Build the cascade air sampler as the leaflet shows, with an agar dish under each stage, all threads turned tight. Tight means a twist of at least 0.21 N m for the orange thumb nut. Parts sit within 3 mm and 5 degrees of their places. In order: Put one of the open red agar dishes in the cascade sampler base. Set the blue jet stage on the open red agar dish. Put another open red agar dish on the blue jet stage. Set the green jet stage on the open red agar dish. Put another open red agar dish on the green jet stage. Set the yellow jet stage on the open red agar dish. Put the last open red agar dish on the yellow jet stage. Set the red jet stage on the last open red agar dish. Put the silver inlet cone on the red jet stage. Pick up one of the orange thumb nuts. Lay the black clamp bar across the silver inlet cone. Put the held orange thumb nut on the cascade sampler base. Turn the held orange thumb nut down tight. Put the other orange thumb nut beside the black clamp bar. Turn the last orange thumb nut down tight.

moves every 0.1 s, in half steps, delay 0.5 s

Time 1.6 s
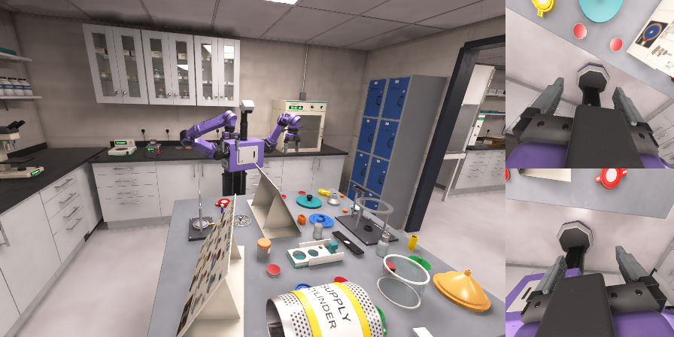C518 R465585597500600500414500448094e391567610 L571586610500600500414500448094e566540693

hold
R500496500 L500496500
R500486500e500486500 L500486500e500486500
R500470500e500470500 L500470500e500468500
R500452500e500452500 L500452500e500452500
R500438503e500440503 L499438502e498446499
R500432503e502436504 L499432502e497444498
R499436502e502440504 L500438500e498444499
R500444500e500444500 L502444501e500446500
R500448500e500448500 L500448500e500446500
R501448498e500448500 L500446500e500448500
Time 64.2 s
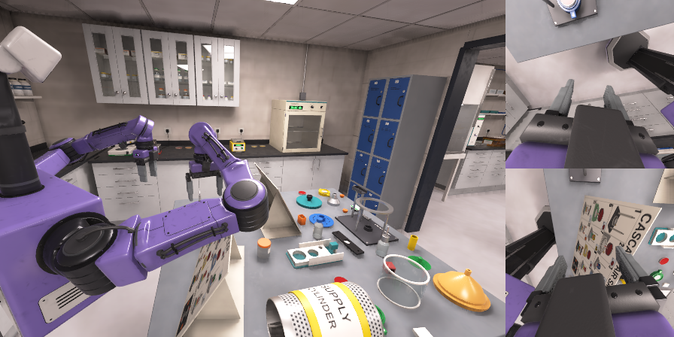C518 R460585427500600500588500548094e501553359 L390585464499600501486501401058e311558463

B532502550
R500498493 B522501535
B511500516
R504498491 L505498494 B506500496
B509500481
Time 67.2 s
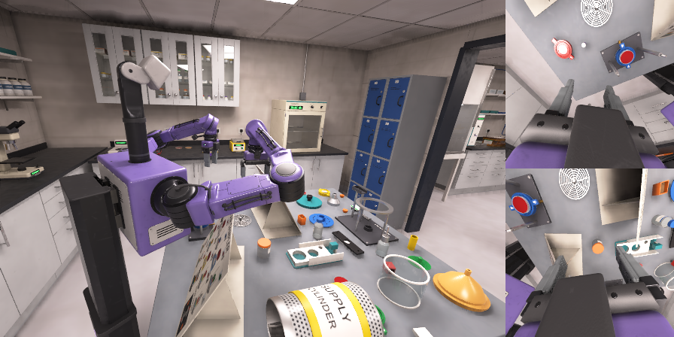C518 R506585465500600500597500524094e527553387 L448586519499600501461500408058e371557537

R595500399500502500500e495530401
R596500397e490532404
R595500399
R596500397
R596500397
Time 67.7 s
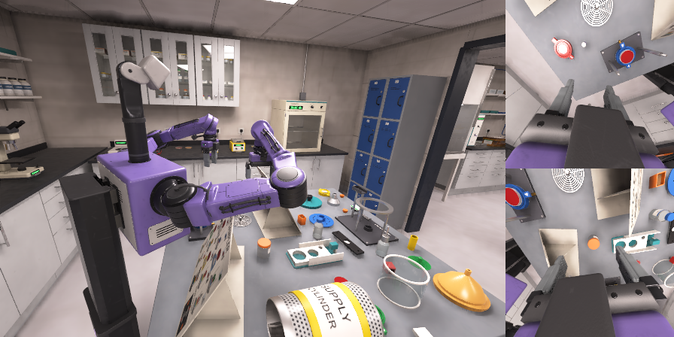C518 R516585455500600500597500524094e527555375 L448586519500600500461500408058e371557537

R597500396
R597500396
R599500397498502499500
R598500398
R598500398
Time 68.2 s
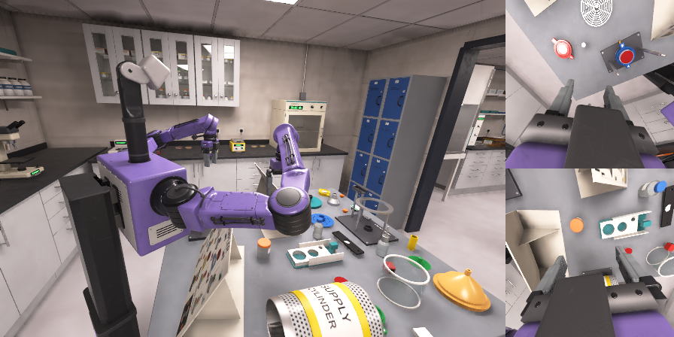C518 R536585433500600501597500523094e524561356 L448586519500600500461500408058e371557537

R596500397
R597500396
R597500396
R599500397498502499500
R598498398
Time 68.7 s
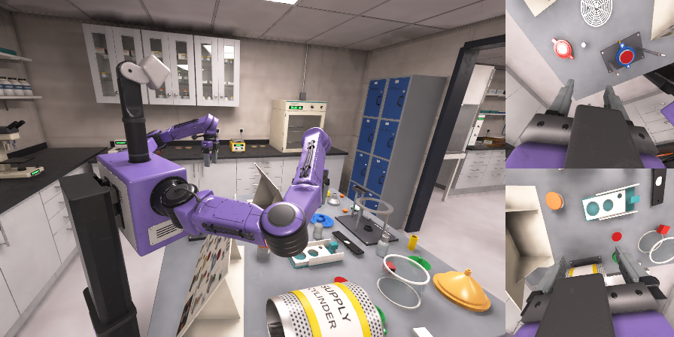C518 R557585412500600500598500522094e519564345 L448586519500600501461500408058e371557537

R598500398e511500516
R592506402e516502522
R585516409
R573532420498502499500
R564548433
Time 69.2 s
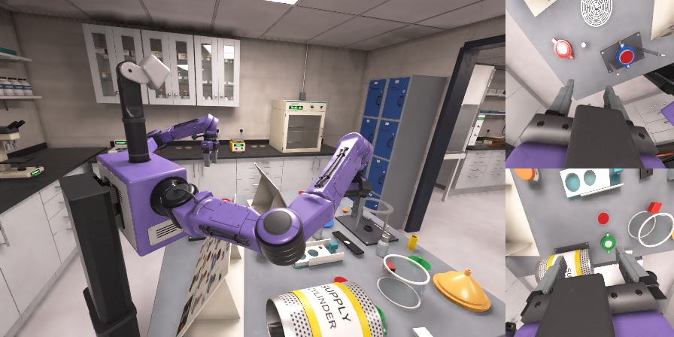C518 R577585391500600500598500521094e518565342 L448586519500600501461500408058e371557537

R550568448
R540584460
R527604475
R517618485
R508632493
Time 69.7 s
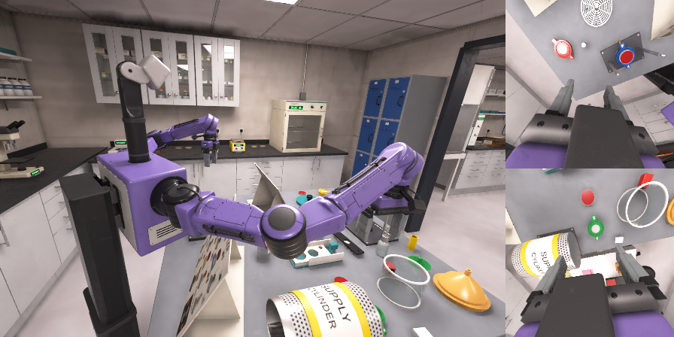C518 R594590372499600500598501521094e521565347 L448586519500600501461500408058e371557537

R504638498501502498500
R502640501
R500638500
R500626500
R499608502
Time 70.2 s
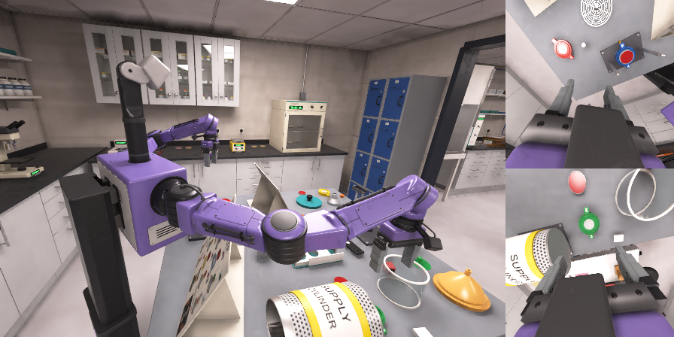C518 R600611366500600500598501520094e520569346 L448586519500600501461500408058e371557537

R500580503
R499554502
R500528500
R499512502
hold
